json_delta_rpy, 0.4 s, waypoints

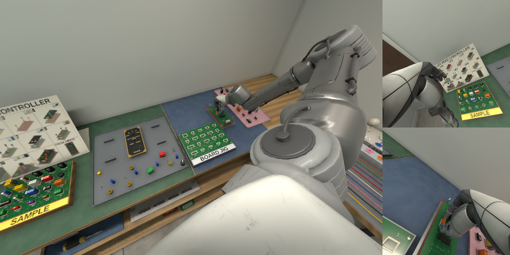R 519 -595 44, 3 -1 -100, 97 -25 3, 5, tips 16 35 134, 17 65 135, 7 48 68, -11 46 60. L 579 344 417, 0 0 -100, -100 0 0, 104, tips 9 10 133, 25 -112 135, 6 -113 135, -11 -113 131. Base. Head -39 48. Camera 115 -51 637, 51 -42 -75, -63 -77 0

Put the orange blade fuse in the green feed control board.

{"right": {"position": {"x": 0.0, "y": 0.0, "z": -0.2}, "grip": 0.06, "thumb": {"thumb_x": 0.0, "thumb_y": -1.1, "thumb_z": 0.0}, "index": {"index_x": 0.0, "index_y": 1.1, "index_z": 0.0}, "middle": {"middle_x": -0.1, "middle_y": 0.0, "middle_z": -0.1}, "ring": {"ring_x": 0.0, "ring_y": 0.0, "ring_z": -0.1}}, "left": {"position": {"x": -0.1, "y": -0.1, "z": 0.0}, "rotation": {"roll": 0.0, "pitch": -0.1, "yaw": 0.0}}, "head": {"pan": 0.1, "tilt": 0.0}}
